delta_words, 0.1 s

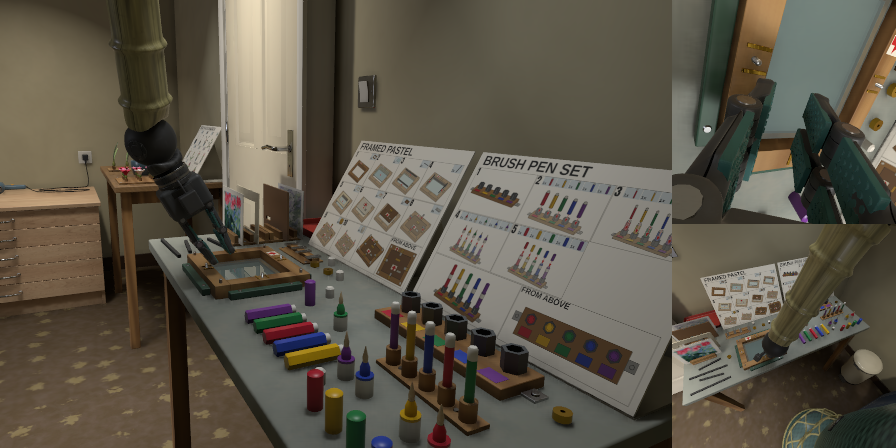R -225 251 952, 42 88 22, 78 -47 41, 25. Camera 1124, 0 21 98, 100 -2 0

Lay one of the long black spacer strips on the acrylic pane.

R left 28 up 7 away 43 tipnear 3 ccw 1 tipleft 6 open 21
